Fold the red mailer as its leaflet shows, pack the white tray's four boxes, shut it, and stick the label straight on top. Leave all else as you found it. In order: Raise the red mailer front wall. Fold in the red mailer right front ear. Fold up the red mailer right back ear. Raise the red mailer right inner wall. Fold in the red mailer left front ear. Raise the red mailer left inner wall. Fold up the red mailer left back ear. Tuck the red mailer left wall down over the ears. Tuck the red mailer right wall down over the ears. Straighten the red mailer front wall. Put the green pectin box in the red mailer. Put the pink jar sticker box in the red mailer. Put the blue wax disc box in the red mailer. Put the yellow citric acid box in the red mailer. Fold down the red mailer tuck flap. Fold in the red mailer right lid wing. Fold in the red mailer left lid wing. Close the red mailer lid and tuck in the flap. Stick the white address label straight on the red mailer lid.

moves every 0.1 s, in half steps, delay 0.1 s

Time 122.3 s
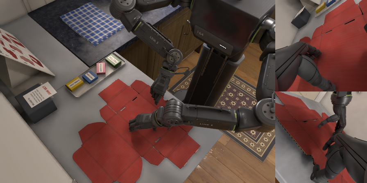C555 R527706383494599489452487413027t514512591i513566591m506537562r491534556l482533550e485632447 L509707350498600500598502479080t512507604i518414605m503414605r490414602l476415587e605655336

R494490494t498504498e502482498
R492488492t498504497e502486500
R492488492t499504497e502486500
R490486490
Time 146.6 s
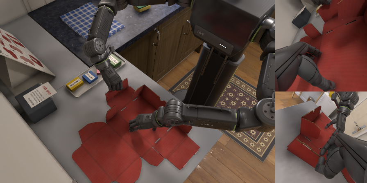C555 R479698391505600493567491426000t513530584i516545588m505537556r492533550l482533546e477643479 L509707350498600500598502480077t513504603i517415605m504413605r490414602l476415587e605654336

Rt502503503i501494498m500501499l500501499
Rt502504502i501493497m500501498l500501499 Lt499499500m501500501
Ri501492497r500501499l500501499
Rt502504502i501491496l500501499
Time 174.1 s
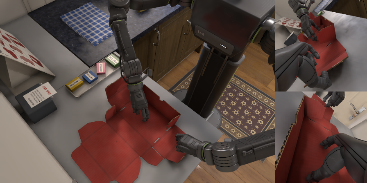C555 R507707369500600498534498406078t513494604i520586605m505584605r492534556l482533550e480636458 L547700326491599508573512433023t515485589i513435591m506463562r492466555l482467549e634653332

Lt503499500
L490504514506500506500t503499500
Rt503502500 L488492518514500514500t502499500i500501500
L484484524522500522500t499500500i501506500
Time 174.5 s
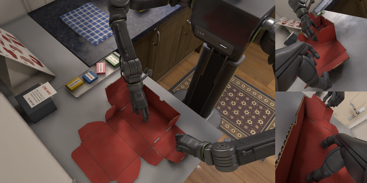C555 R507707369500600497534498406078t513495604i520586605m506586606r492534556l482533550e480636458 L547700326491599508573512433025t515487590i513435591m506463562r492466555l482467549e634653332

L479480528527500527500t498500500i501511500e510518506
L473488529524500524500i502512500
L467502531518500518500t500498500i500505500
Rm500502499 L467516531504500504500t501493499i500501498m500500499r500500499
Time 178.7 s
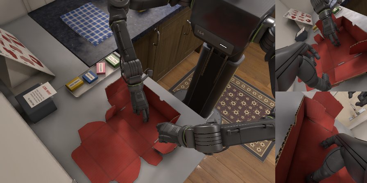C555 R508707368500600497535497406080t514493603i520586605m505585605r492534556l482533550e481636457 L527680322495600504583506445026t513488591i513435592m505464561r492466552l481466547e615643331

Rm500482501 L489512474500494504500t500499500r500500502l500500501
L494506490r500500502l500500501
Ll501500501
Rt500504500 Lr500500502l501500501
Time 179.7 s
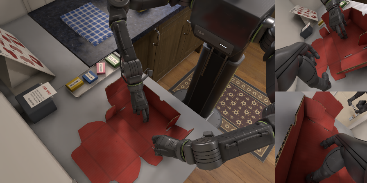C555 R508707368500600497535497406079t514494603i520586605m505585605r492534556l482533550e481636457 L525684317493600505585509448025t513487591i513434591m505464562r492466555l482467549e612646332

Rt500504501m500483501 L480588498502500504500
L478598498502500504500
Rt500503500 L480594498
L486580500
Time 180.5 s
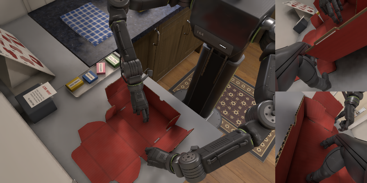C555 R508707368500600497535498406079t514494603i520586605m505585605r492534556l482533550e481636457 L520710316490599507585512448025t513487591i513434591m505464562r492466555l482468550e605658337

Rt500504500m500484501 L494506506
L492504510
Rt500503500 L490504512
Rt500504501m501484501 L490504512
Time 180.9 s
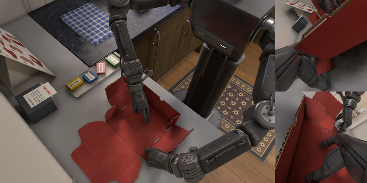C555 R508707368500600497535498406079t514494603i520586605m505585605r492534556l482533550e481636457 L519711317490599506585512448025t513487590i513434591m505464562r492466555l482468550e604658337

L492502510
Rt500504501m501485501
Rt500504501 L494500508
L494494508
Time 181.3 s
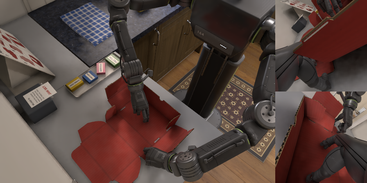C555 R508707368500600497535498406079t514493603i520586605m505584605r492534556l482533550e481636457 L519711317490599506585511448026t513488591i513434591m505464562r492466555l482468550e604658338

L494488508
Rm501487502 L494482508t501498499
Rt499504500 L494476510
Rm501488502 L492472512t501497499e502482496
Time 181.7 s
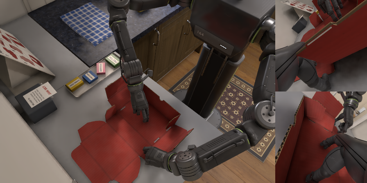C555 R508707368500600497534498406079t514493604i520586605m505584605r492534556l482533550e481636457 L518709318490599506585512448027t512489591i513434591m505464562r492466555l482468550e604657337

L488466516
Rm501488502 L480460522t502496498
Rm501489502 L471456529
L463454537t503496498i500501500
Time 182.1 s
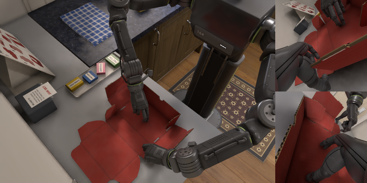C555 R508707368500600497534498406077t514495603i520586605m505582605r492534556l482533550e481636458 L517703319490599506585512448026t512488591i513434591m505464562r492466555l482468550e604654336

Rm501492502 L461466539500502500500t500498500i500503500
L461484537500506500500t500493499i501510497m500500498r500500498l501499498
Rm500492502 L459500537500508498500t500498501i501504500m500500501r500499500l501500500
L455504539498510496500t500498501m500500501r500500501
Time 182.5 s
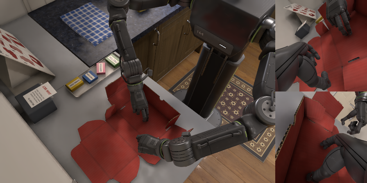C555 R507707369500600497534498406076t514496603i520586605m506583606r492534556l482533550e481636458 L510698326490599506584512446017t514482589i514441590m505463561r492466554l482467549e599652338

Rm500493502 L455510539498512496500t500499501i500500501r500500501l500500501
L457516537496512496500t500499500
Rm500494502 L463526531496512496500t501495498i501507498m500500499r500500499l500500499
Rt498501500 L469534525496512496500t501498500i500502500m501500500r499500500l500500499
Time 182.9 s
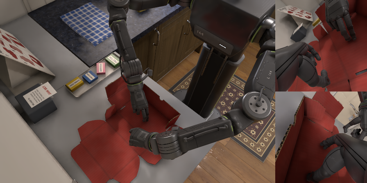C555 R507707369500600497534497406076t514496603i520586605m505583606r492534556l482533550e481636457 L503700332493600506580509441015t514480590i514441591m505463562r492466556l482467550e589653343

Rm500495501 L476540518t500496501i500504501r500500501l501500500
L484540512t500498501i500503501r500500501l500500501
Rm500496501 L490534508t500497500
L494524504
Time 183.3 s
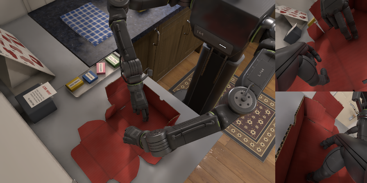C555 R507707369500600498534498406076t514496603i520586605m505583605r492534556l482533550e481636457 L499707335495600505577507437008t514476591i515447592m506464562r492466556l482467550e583655348

Rm501497502 L498516504t501495497i501506497m499500499r500500498l500500498
Lt500499500i500500501m499500500r500500499l500500499
L502498500t501497499i501504499m500500499
Rm501498502 L504486496t500501501i500497501m500500501r500500501l500500501
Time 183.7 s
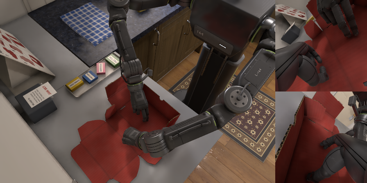C555 R507707369500600498534498406076t514496603i520586605m505584605r492534556l482533550e481636457 L499709336495600505577507437004t515473590i515449591m505464562r492466555l482467549e582656349

L510472490t500501501
L518460482i499497501e520476476
Rm500499502 L529454473
L535456465
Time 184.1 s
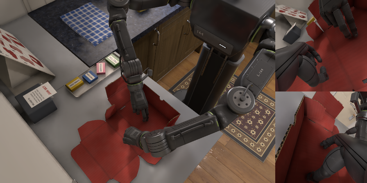C555 R507707369500600498534498406076t514496603i520586605m506584605r492534556l482533550e481636457 L500706335495600504577507437005t515473590i515447591m505464563r492466556l482467550e584654347

L541468461
Rm500500501 L543480457t500499500i500501500
L541492463t500498500
L535500473t500493497i501506497m500500498r500500499l501500499
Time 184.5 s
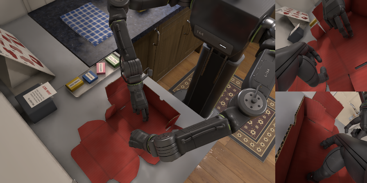C555 R507707369500600498534498406076t514497603i520586605m505584605r492534556l482533550e481636457 L507699327495600504577507437005t515473591i515448592m505464563r492466556l482467550e591651341

L522504486t500498500i500503500m500499500r500500499l501500500
Rm501501502 L512502494t501495498i501506498m500500499l500500499
Lt501489494i502511494m500500498r500500498l500500498
Lt500500499i500502500m500500501r500500501l500500501
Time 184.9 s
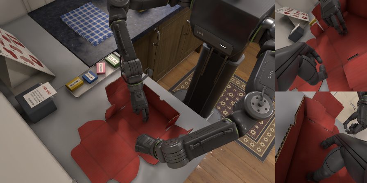C555 R507707369500600498534498406076t514497603i520586605m505584605r492534556l482533550e481636457 L511699325495600504577507437000t515468589i516453590m505463561r492466555l482467549e594651340

Rm501502501 Lt500497499i500504499m500500499r500500499l500500499
Lt499502503i498499503m500500502r500500501l500500501
Lt500499503i500502502
Rm500503501 Lt500498502
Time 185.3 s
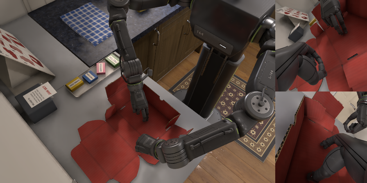C555 R507707369500600498534498406076t514497603i520586605m505584605r492534556l482533550e481636457 L511699325495600505577507437000t515467591i516456592m505464562r492467555l482467550e594651340

Lt500501500i500500501
Lt501491495i501508495m500500499r500500499l500500499
Lt500497498i500503498m500500497r500500497l501500498
Lt502490494i501509493
Rm501504501 Lt501495498i499504497m500500497r500500498l501499498
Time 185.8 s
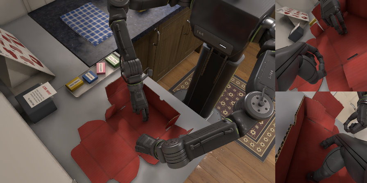C555 R507707369500600498534498406076t514497603i520586605m505585605r492534556l482533550e481636457 L511699325495600505577507437000t514465590i517457591m505464560r492466553l482467548e594651340

Lt500499499i500501499m500500497r500500498l501500498
Lr500500498l500500498
Lm500500498r500499498l500500499
Rm501505501 L500502498l500499499
Ll500499500
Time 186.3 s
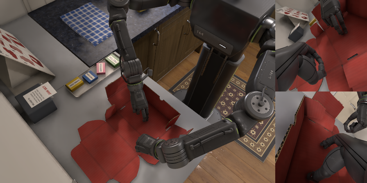C555 R507707369500600498534498406076t514497603i520586605m505585605r492534556l482533550e481636457 L511699325495600505577507437000t514466589i516456591m505463557r492466550l482467546e594651340

Lt501499500r500499500
Lm500500501
Rt499500500m500505501
hold
Rm500506501
hold
L504498502498502500500
L512492508496502502500
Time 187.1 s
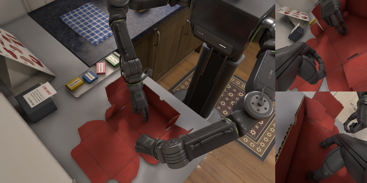C555 R507707369500600498534498406075t514497603i520586605m505585605r492534556l482533550e481636458 L511699325495600504577507437000t514466590i516457591m505464557r492465550l482466546e594651340

Rm500506500 L520490516492502502500
L528490525490504502500
L531494531486504502500
L535500535482506504500e563490475
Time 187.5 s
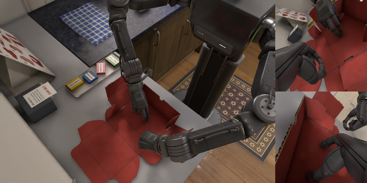C555 R507707369500600498534498406075t514497603i520586605m505585605r492534556l482533550e481636457 L515698328494600498576503435000t514466590i516457591m505464557r492465550l482466546e602651336

Rm501507500 L537506539480506504500e564490479
L539512539480506504500e558488481
L539518539482506504500
L537524537482506504500
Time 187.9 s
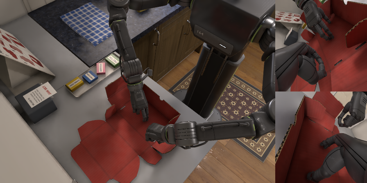C555 R507707369500600498534498406075t514497603i520586605m505585605r492534556l482533550e481636457 L521699334491599486574497433000t514466590i516457591m505464557r492465550l482466546e613649333

L531526533484506502500
L527526527484506502500
L520522518488504502500
Rm500507500 L514518514490504502500
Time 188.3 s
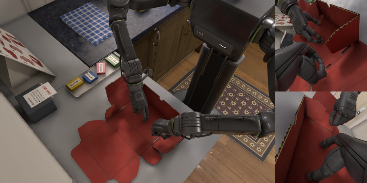C555 R507707369500600498534498406075t514497603i520586605m505585605r492534556l482533550e481636457 L526703339489597477572492431000t514466590i516457591m505464557r492465550l482466546e619649331

L508514508
L504508504496502500500
Rm500508500
Lt500498499
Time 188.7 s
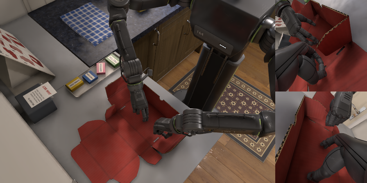C555 R507707369500600498534498406075t514497603i520586605m505585605r492534556l482533550e481636457 L527705340488596474571490431000t514466590i516457591m505464557r492465550l482466546e620649331

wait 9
Rm501509501
Rt500499501
Rt500499500
Rm500509500
hold
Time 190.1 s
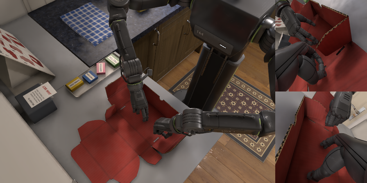C555 R507707369500600498534498406075t514498604i520586605m506585606r492534556l482533550e480636458 L527705340488596474571489430000t514466590i516456591m505464557r492465550l482466546e620649331

Rm500509499 L498498496502500500500t501501500i500499500m500500501r500500501l500500501
R504522500t500499500 L494496492504498500500t500510503i499489501m500500502r500500502l500501502
L484490486510496500500t499517502i497480500m500499503l500501503
L472484477514492498500t499517500i497481500m500500504r500500502
L465480467518490498500t499513499l500501502
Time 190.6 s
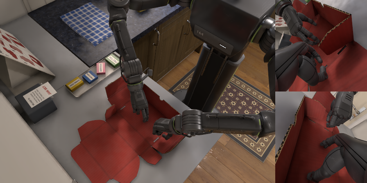C555 R508707369500600498534498406077t514497603i520586605m505587605r492534556l482533550e481636457 L525704339489597477572492431013t514478592i514442592m505463560r492465552l482467548e617650332

L461478461522488498500r499500502l500500501
Rm500506500 L463478453524488500500
L465482447524486500500
Rm500505500 L471488441522486500500r500501501
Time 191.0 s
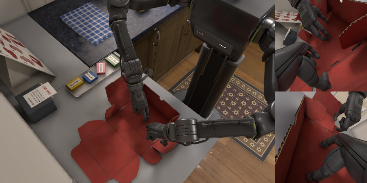C555 R508707369500600498534498406077t514497604i520586605m505588605r492534556l482533550e481636457 L520700333491599487576498435025t513487591i513434592m505464562r491465554l482467550e612650333

L479494436522484500500
Rt501500500m501505500 L495508436520484502500
Rm501504500 L511524440518486502500
L521536452514490502500e492518508
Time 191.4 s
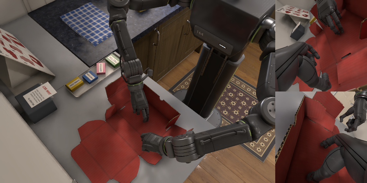C555 R507707369500600498534499406077t514497603i520586605m505587605r492534556l482533550e481636457 L516699323491600501582508443026t513487591i513434592m505464562r491466555l482467550e604653336

L523540466510492502500e498516504
L516540480
Rm501503501 L510540490
L504536496
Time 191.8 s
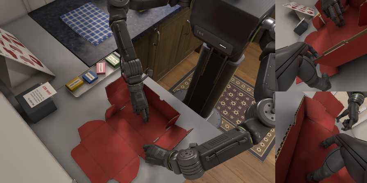C555 R508707369500600499534499406077t514496603i520586606m505587605r492534556l482533550e481636457 L519706317490599507584512447026t513487591i513434592m505464562r491466555l482467550e604656337

L500532500
Ri500500499 L500522502500500500500
Rm500502501 L498512502
L496506504
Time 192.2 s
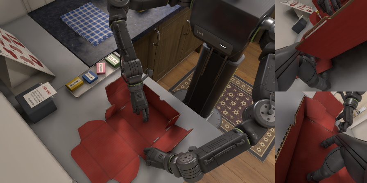C555 R508707369500600498534499406077t514496603i520585605m505587605r492534556l482533550e481636457 L519711317490599507584512447026t513487591i513434592m505464562r491466555l482467550e603658337

Ri500501500 L492504508
L490504510
Rm501501501 L490504512t501499500
L492504510
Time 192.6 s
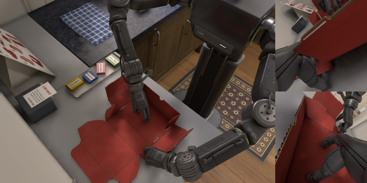C555 R508707369500600498534499406078t513496603i520586605m505587605r492534556l482533550e481636457 L518711318490599506584512447026t513488591i513434592m505464562r491466555l482467550e603658338

Rt502501500
Rm501501502 L494500506
L494496506
L494492506
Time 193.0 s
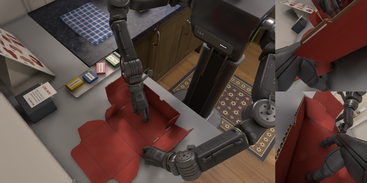C555 R508707369500600498535498406078t514495603i520586605m505586605r492534556l482533550e481636457 L518710318490599506584512447027t513488591i513434592m505464562r491466555l482467550e603658338

Rm501501502 L494488506
L494486506t502497499
L494486508
L494486508t502496499
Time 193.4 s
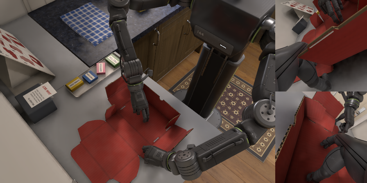C555 R508707369500600498535498406078t514495603i520586605m505586605r492534556l482533550e481636457 L518709318490599507584512447027t513489591i513434592m505464562r491466555l482467550e603657337

Rm501501501 L492484510t501496499
L492484510
L490482512t501495499
L490486512
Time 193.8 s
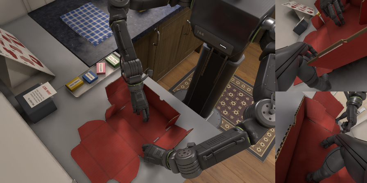C555 R508707369500600498534498406078t514495603i520586605m505586605r492534556l482533550e481636457 L517706319490599507584512447027t513488591i513434592m505464562r491466555l482467550e603656337

hold
Lt502495499
hold
Lt502495499
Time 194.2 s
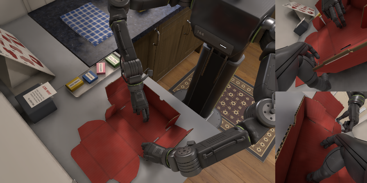C555 R508707369500600498534498406078t514495603i520586605m505586605r492534556l482533550e481636457 L517704319490599507584512447026t513488591i513434592m505464562r491466555l482467550e603655337

hold
Rm502500502 Lt503495499
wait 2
L494502508t502495499
hold
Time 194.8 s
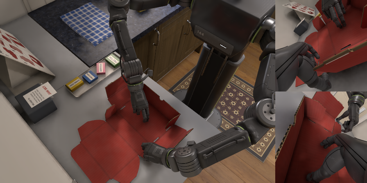C555 R508707368500600498534498406078t514495603i520586605m505586605r492534556l482533550e481636457 L517704319490599507584512447026t513487590i513434592m505464562r491466555l482467550e603655337

hold
hold
hold
Lt503495499
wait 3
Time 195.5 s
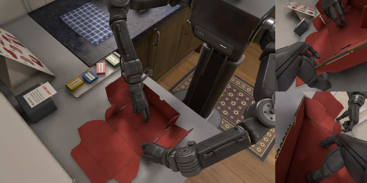C555 R508707368500600498534498406078t514495603i520586605m505586605r492534556l482533550e481636457 L517704319490599507584512447025t514487590i513434592m505464562r491466555l482467550e603655337

Rm501500501 Lt503495499
hold
Lt504495499
Lt504496499
Rt501502500
hold
hold
Rt501502501
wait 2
Lt503497500
hold
Rm502502501 L492498512
